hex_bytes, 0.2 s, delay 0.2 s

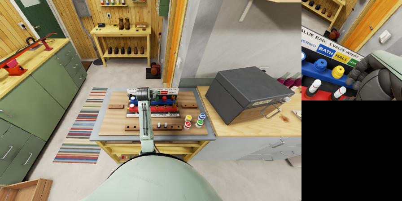R -8 632 536, 3 100 6, 33 -7 94, 28, tips 20 33 149, 31 79 150, 8 80 150, -13 49 79. Base. Head 7 49. Camera 1680, 0 76 66, 100 0 0

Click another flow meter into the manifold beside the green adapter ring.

6236E789D7F8802812C1E800800800800800800800800800800800800800800800800800
